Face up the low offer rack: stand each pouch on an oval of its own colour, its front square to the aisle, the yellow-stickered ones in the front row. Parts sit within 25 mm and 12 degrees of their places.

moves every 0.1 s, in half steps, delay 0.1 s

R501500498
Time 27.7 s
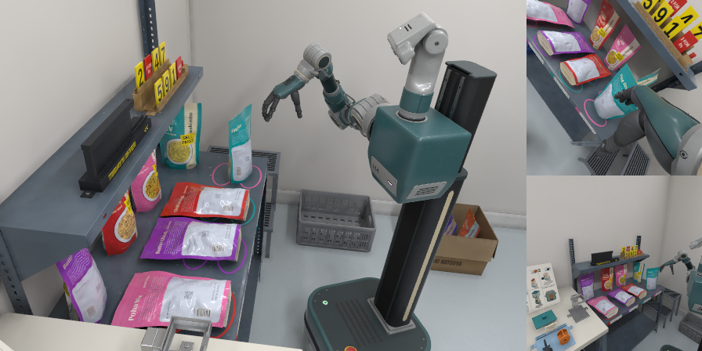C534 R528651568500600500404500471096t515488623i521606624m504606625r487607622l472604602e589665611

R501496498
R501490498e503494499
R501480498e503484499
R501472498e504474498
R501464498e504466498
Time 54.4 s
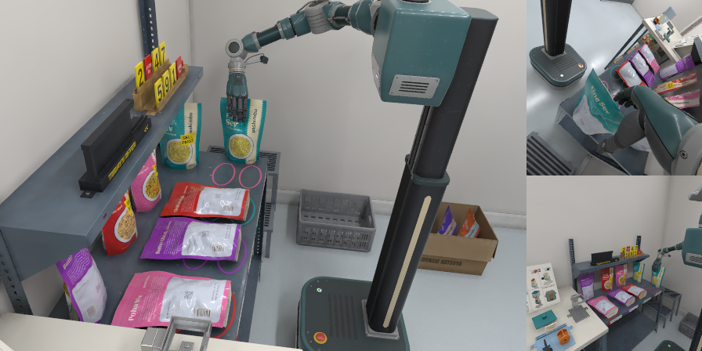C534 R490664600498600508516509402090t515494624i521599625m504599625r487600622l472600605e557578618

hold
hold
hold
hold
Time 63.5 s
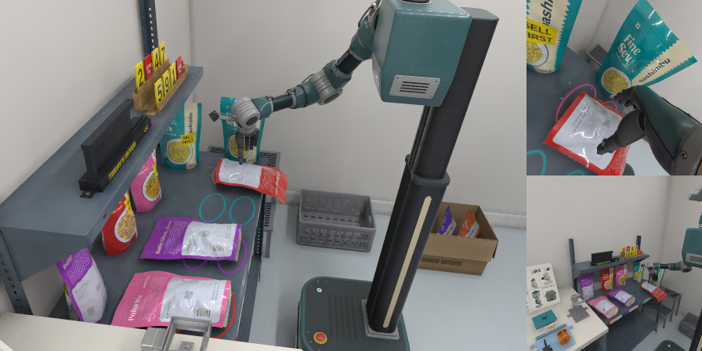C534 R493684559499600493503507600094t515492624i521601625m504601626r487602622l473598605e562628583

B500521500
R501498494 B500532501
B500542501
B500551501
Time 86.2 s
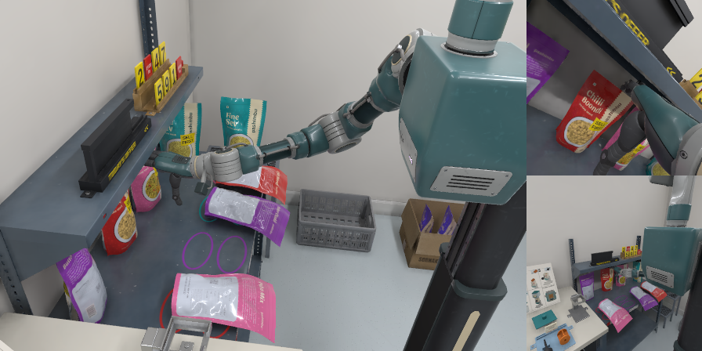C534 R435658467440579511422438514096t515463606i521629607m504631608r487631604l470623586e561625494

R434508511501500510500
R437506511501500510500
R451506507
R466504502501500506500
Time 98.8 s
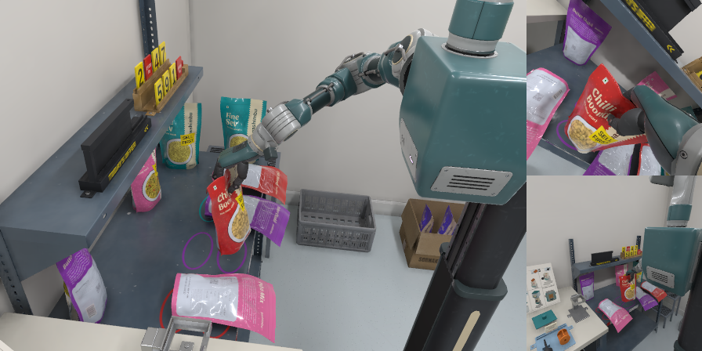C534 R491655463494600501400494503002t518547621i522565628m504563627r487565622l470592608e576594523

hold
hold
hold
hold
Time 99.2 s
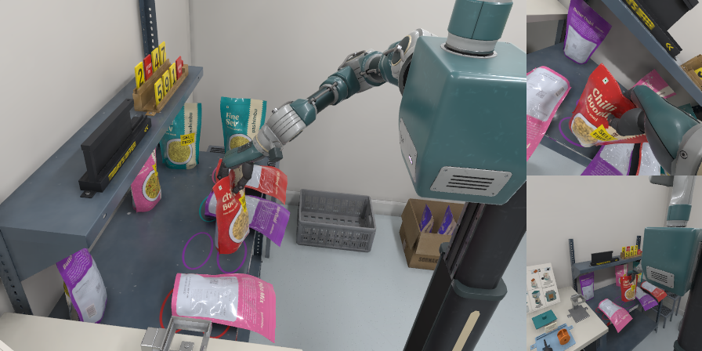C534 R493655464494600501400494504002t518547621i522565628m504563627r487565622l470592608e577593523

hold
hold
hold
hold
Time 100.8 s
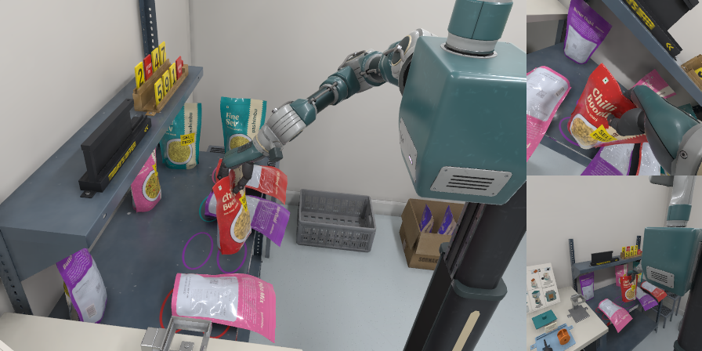C534 R493655464494600501400494504002t518547621i522565628m504563627r487565622l470593608e577593523

hold
hold
hold
hold
hold
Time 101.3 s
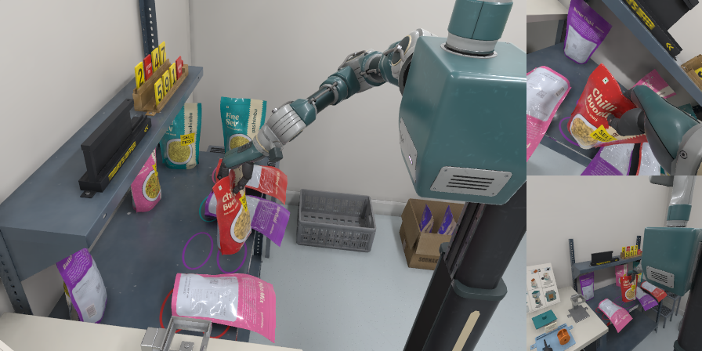C534 R493655464494600501400494504002t518547621i522565628m504563627r487565622l470593608e577593523

hold
hold
hold
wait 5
R501504498498492499500
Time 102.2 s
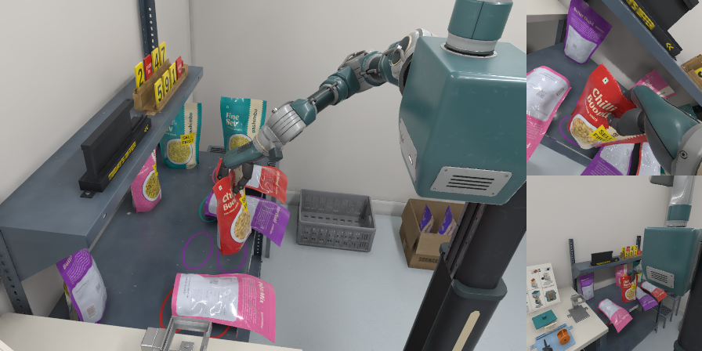C534 R493655464494600501400494504002t518547621i522565628m504563627r487565622l470593608e577593523

R497512501498486499500
R493522503500478500500
R491528504499472502500
R493530503499474502500
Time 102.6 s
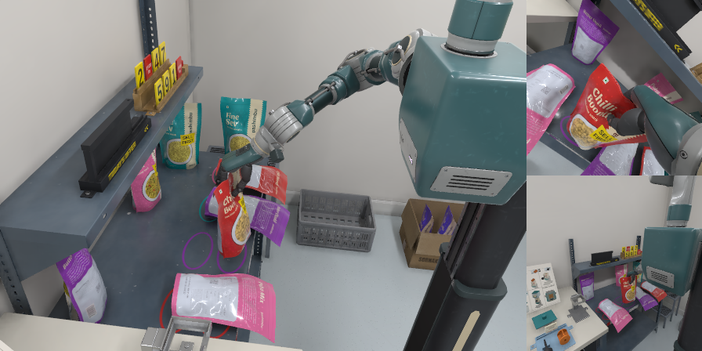C534 R492658464495600500400495495002t519547621i522565628m504563627r487565622l470593608e577592524

R494528501499480502500
R498526499500488500500
R501524498500494500500
R504522498
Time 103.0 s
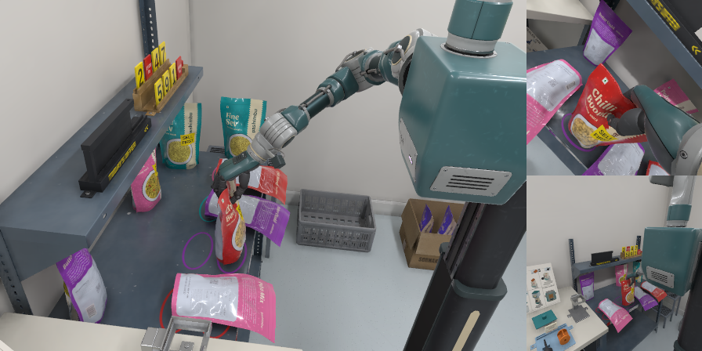C534 R491665465495600498402494480002t519547622i522565628m504563627r487565622l470593608e577592524

R507520497e498502499
R508514498
R508508498
hold
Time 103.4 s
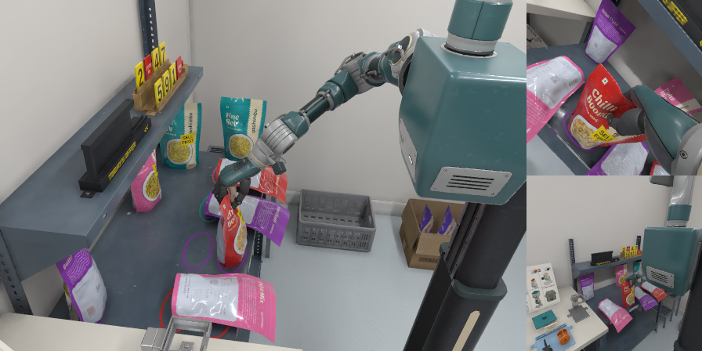C534 R492669464494600498402494479002t519547621i522565628m504563627r487565622l470593608e577593523

hold
hold
hold
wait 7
Rt495488502i499495497m500497498r500496500l501480503
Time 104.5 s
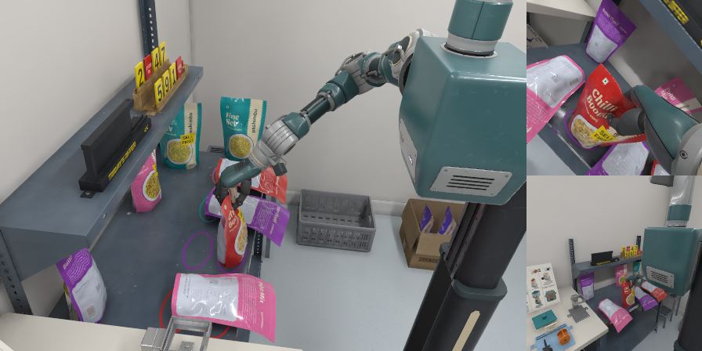C534 R492670464494600498402494479002t520547621i522564628m504563627r487565622l470593608e577593523

R504498498t494476503i499501497m500503498r500501500l502477502
R506498499t494469502i499508497m500510498r500508500l502487500
R510498499t498474500i499516499m500515500r500510500l502504498
R512490500t501484500i500518501m500517501r500515500l501513499
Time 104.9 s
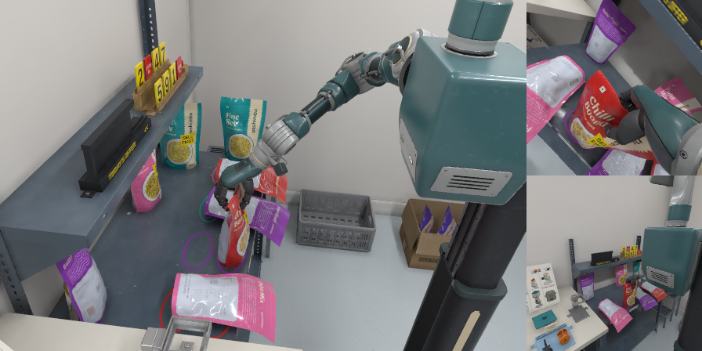C534 R493670464494600498402494479033t514520624i521568624m504569625r487569622l472574610e577593523

R512482500t501489500i500517501m500517500r500517500l500515499
R507472500t501488500i500517501m500517500r500519500l500515498
R504470498t500485500i500515500m500517500r500517499l500514496
R499478497i500511500r500512499
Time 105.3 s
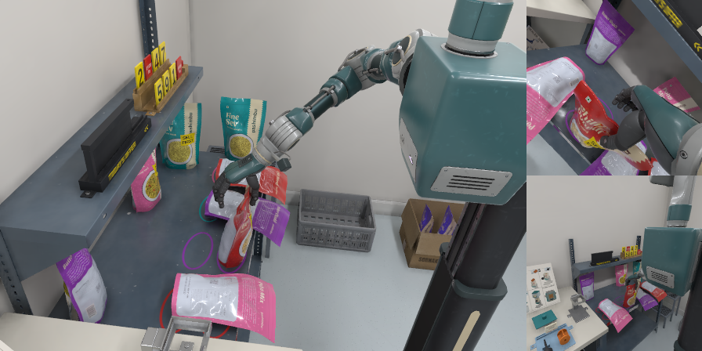C534 R494666465494600498402494480073t515503624i521591626m504591625r487590622l472593608e578591524

Rr500507500
hold
hold
hold
hold
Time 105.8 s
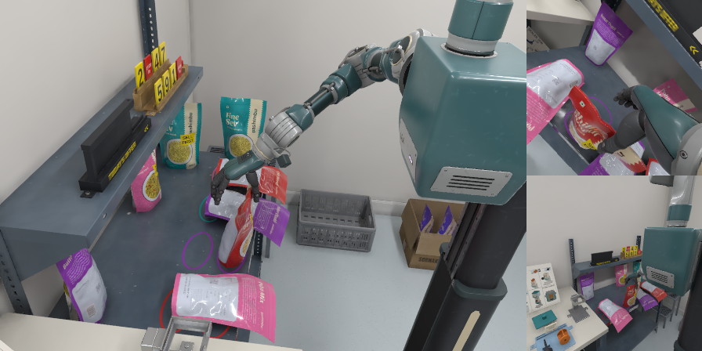C534 R494664465494600498402494480091t515494624i521599626m504599626r487600622l473598606e578589525

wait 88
R504498498502500501500t500501500l499499501
R507500497502502504500t500507500i500495500m500494500r500495500l500494503
R511502497500504507500t500512500i500489500m500489500r500489500l500489503
R518504497499508509500t500512500i500489500m500488500r500489500
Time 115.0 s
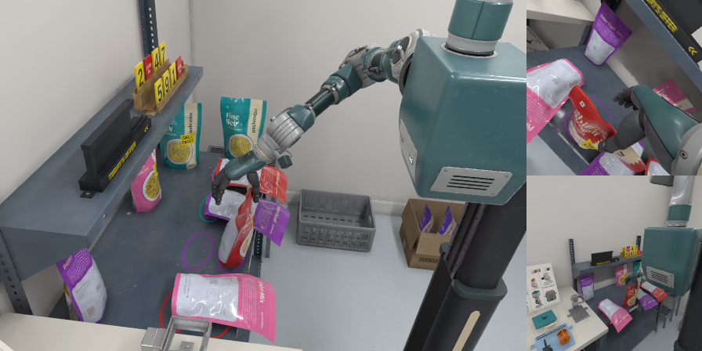C534 R495664465493600499402493480082t515498624i521596626m504596626r487597622l472594607e579589525

R521504496500508512500t500512500i500490500m500488500r500489500l500492501
R522504495499510513500t500506500i500495500m500494500
R521506496499510513500t501510500i500496500r500494500l500498500
R517510496498508511500t501500500i500499500m500498500r500499500l500498500
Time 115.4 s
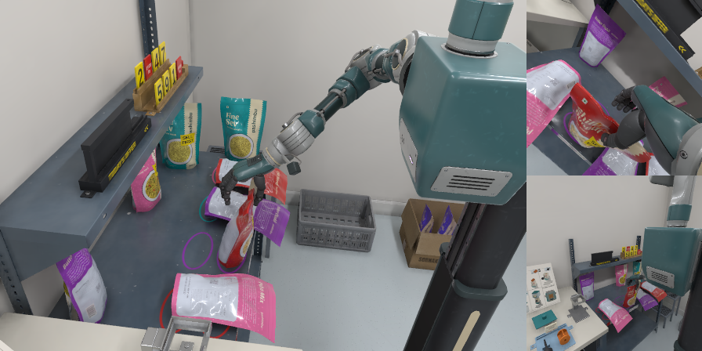C534 R498665464484599499402484487058t515511624i521584626m504583626r487584622l473584609e583590525

R512514496499506509500t500502500i500496500m500496500r500496500
R509516496499506509500t500501500i500499500m500499500r500496500l500498500
R507516497500506507500t501517498i500492499m500496499r500495500l500497500
R507516497500506504500t500501500i500498500m500499500r500499500l499500500
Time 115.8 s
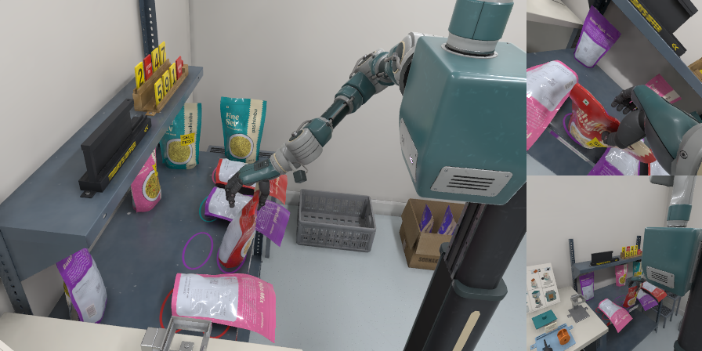C534 R500668464478598499403478492052t515514624i521581626m504581626r487580622l473582609e586593524

R504512498500504504500r500501500l500501500
R503506499501502503500
hold
R501500498
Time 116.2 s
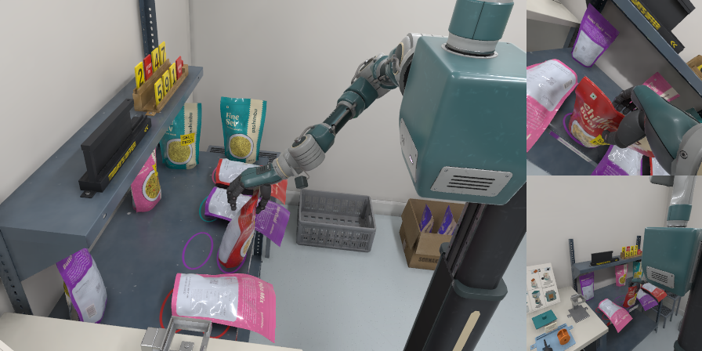C534 R500670464476597499403476494049t515515624i521579626m504579626r487580622l473582609e588595523

hold
hold
hold
Rt500504500i500496500m500496500r500496500l500501500
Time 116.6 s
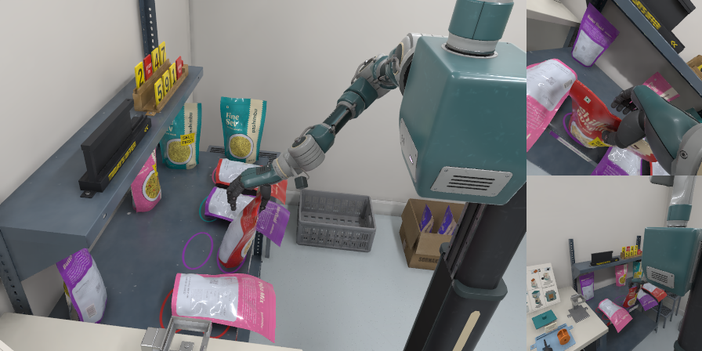C534 R500670464476597499403476494050t515514624i521579626m504579626r487580622l473582609e588595523

Rt500520500i501492501m499491502r500489500
Rt500527497i502493501r500489500
Rt502529494i501493501m500490500r500490500
Rt504527492i500493501m501488498
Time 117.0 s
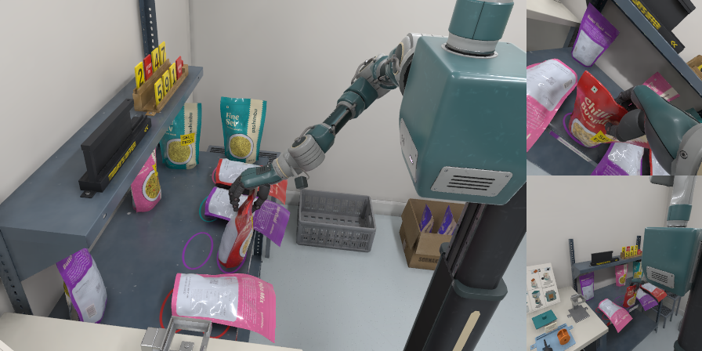C534 R500670464476597499403476494021t515536623i522572627m503571627r487569622l473583609e588595523

Ri500493500m501490498
Ri499491500
Ri499489499
Ri499488497
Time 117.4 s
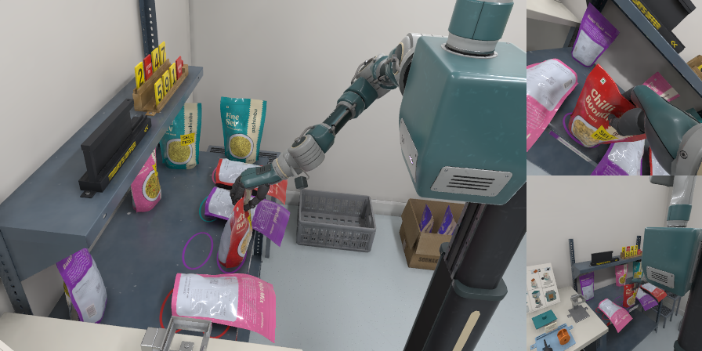C534 R500670464476597499403476494003t517548621i522567628m504565627r487565622l473583609e588595523

Ri499488497
hold
hold
R496494500500500496500
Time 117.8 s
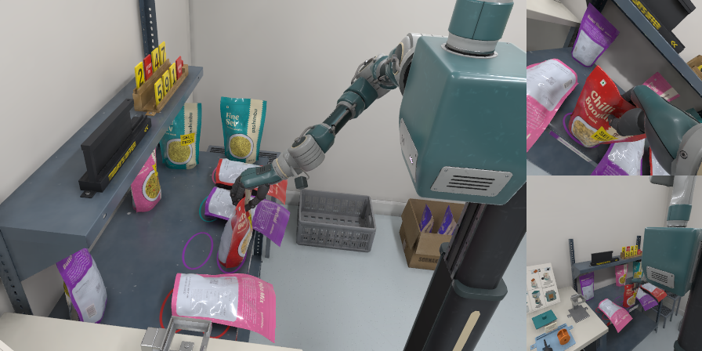C534 R500670464476597499403476494003t517547621i521564628m504564627r487565622l473583609e588595523

R486490501500500493500
R477486503500502488500
R474486500499502486500
R473486502500502484500
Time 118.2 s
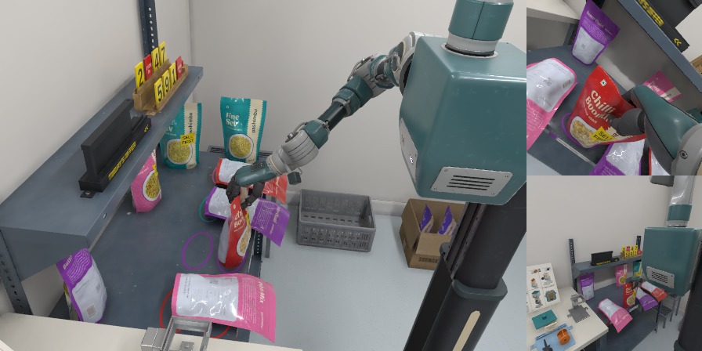C534 R497669465482598499402482495003t517547622i521564628m504564627r487565622l473583609e585595523

R473488502500500484500
R476494501501500487500
R479498499500500488500
R482500498501500491500
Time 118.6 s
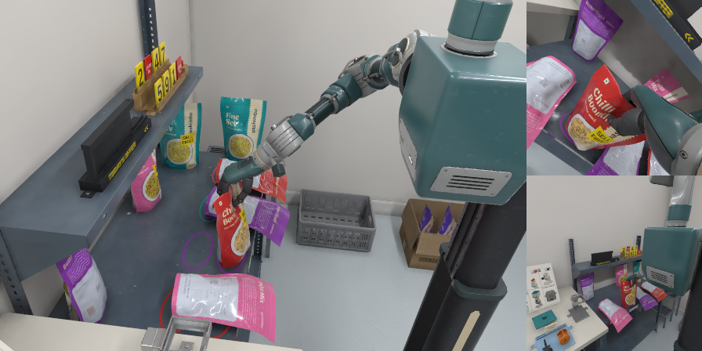C534 R492668465492600500400492494002t518546622i521564628m504563627r487565622l473583609e579595522

R487500499501500494500
R494500499
hold
hold
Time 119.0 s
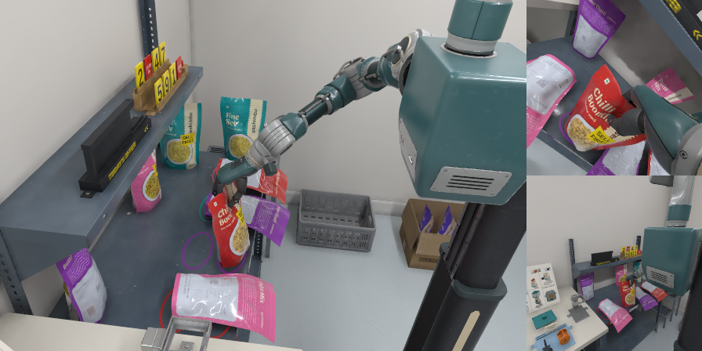C534 R490668465496600500400496494002t518546622i521564628m504563626r487565622l473583609e576597521

hold
hold
hold
hold
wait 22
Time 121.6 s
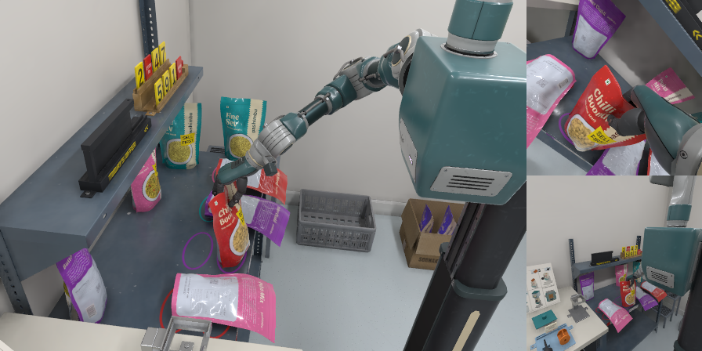C534 R490668465496600500400496494002t518546622i521564628m504563626r487565622l473583609e576597521

hold
hold
hold
hold
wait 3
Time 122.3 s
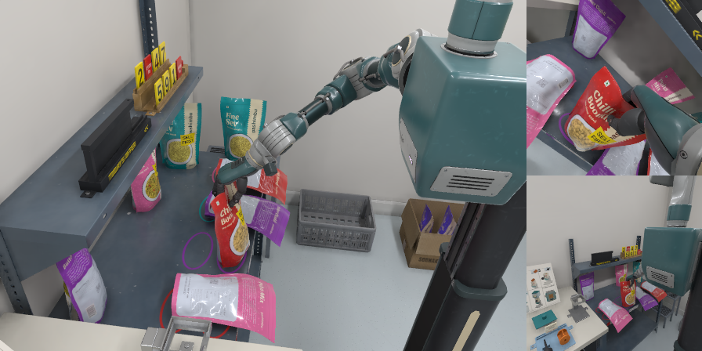C534 R490668465496600500400496494002t517546622i521564628m504563626r487565622l473583609e576597521

hold
hold
hold
hold
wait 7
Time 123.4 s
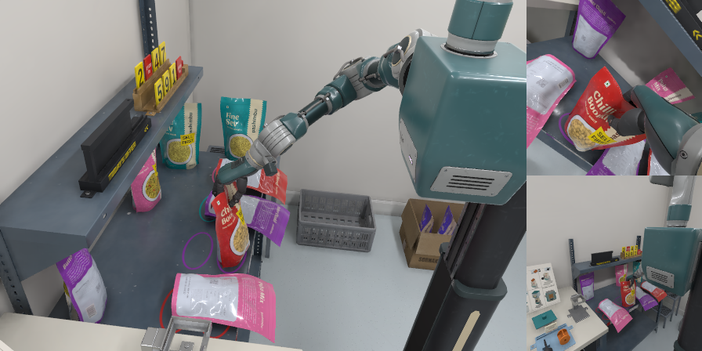C534 R490668465496600500400496494002t517546622i521564628m504563626r487565622l473583609e576597521

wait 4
R504498498500494500500
R505498496499486502500
R507498497499478502500
R508500498499476502500
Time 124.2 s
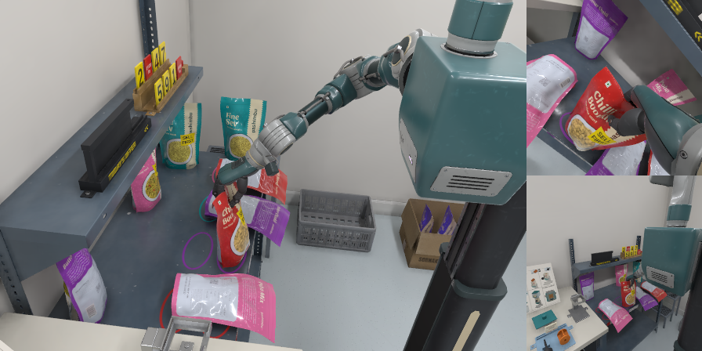C534 R490669465496600500401496490002t517546622i521564628m504563626r487565622l473583609e576596522

R507504497499480502500
R507510497499488502500
R504514498
R503518499500498500500
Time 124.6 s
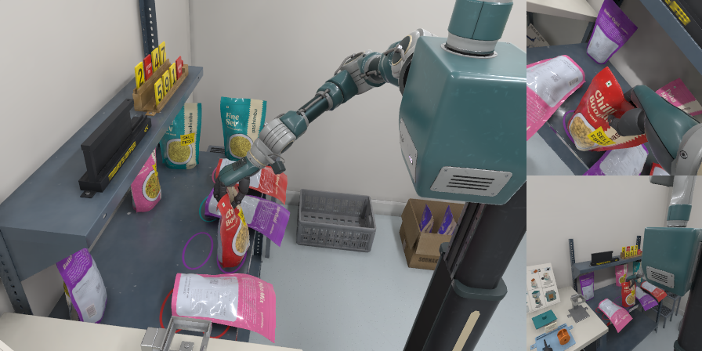C534 R491670465495600499403495477002t517546622i521564628m504563626r487565622l473583609e576593523

R502518497
R503514499
R504508498
hold
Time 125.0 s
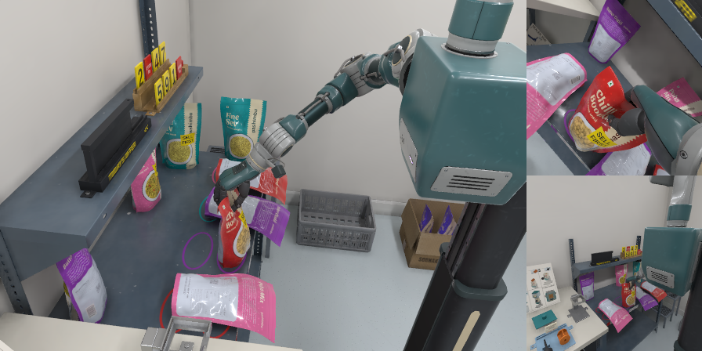C534 R491673465495600498403495476002t517547622i521564628m504563626r487565622l473583609e576595522

hold
R501502498
hold
hold
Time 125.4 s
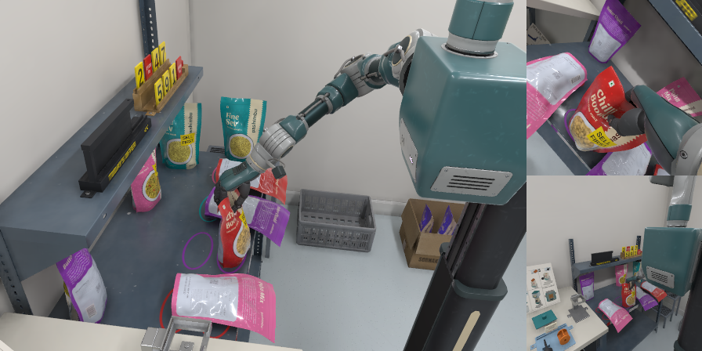C534 R491673465495600498403495476002t517547622i521564628m504563626r487565622l473583609e577595522

hold
hold
hold
hold
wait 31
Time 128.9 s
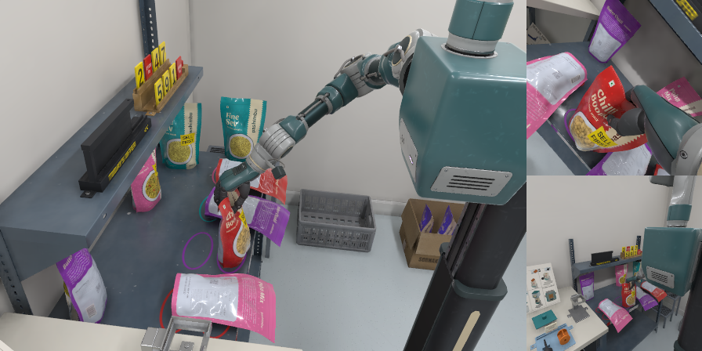C534 R491673465495600498403495476002t519546622i521564628m504562626r487565622l473583609e576595522

Rt500512494
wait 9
Ri500491498
hold
hold
hold
hold
hold
hold
R504496498500502500500
R508494498502504501500
R510490499502504501500
R513488498500506500500
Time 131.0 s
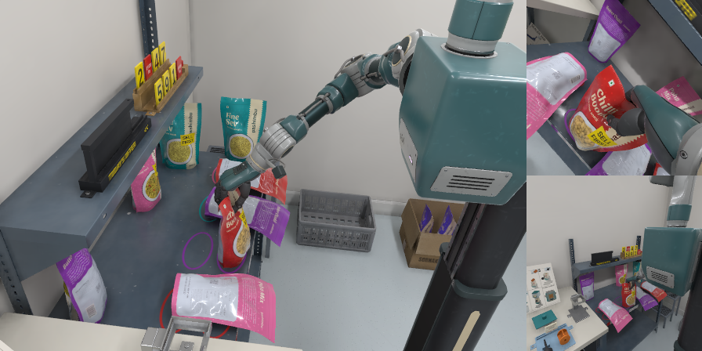C534 R492673465495600499403495477002t519546622i521563628m504562626r487565622l473583609e577595522

R512488500
R510490499500504500500
R506492499
hold
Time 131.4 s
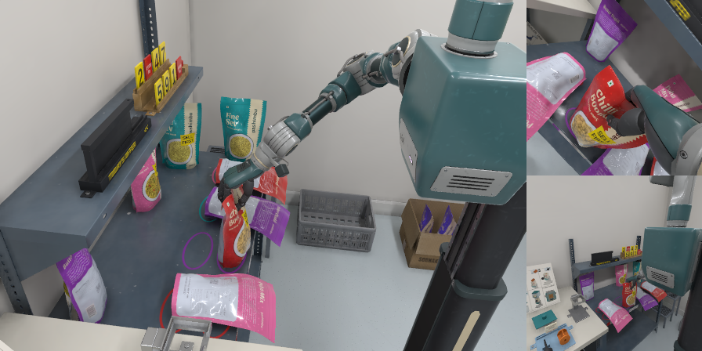C534 R494671465495600499402495480002t519546622i521563628m504562626r487565622l473583609e578594523

hold
hold
Rt496489502i500496497r500495500l500482500
Rt495478503i500503497m500504499r500501500l500485500
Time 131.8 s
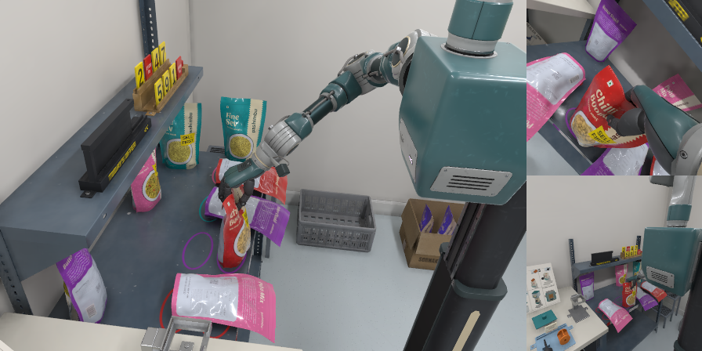C534 R494671465495600499402495481002t519546622i521563628m504562626r487565622l473583609e579594523

Rt494471501i500510496m500511499r500508500l500496500
Rt498476500i500516499m500515500r500513500l500510500
Rt500482499i500517500m500516500r500516500l500516500
Rt501486500i500517501m500517500r500513500l500516499
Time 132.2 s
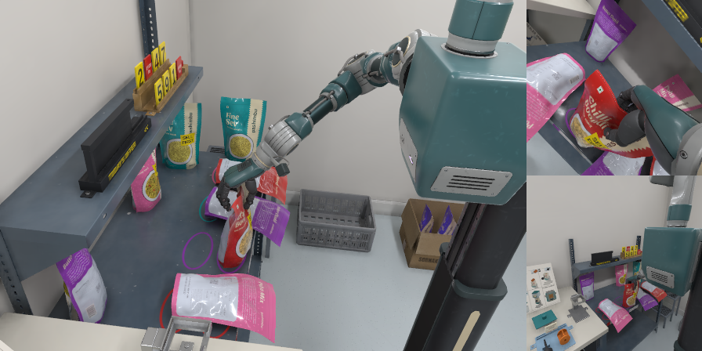C534 R494670465495600499402495481039t514518624i521572624m504571625r487571622l472574610e579593523

Rt501484500i500517501m500517500r500516500l500515497
Rt500485500i500517501m500517500r500518499l500513496
Rt500490500i500510500r500515499l500509497
Ri500505500m500506500
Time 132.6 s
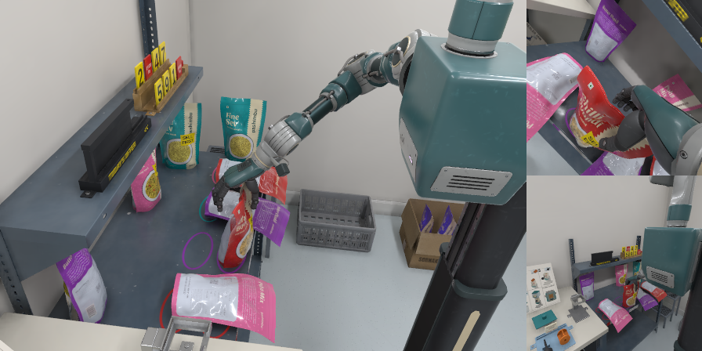C534 R494670465495600499402495481081t515498624i521595626m504593625r487592622l472595607e579593523

Ri500501500l500502499
hold
hold
hold
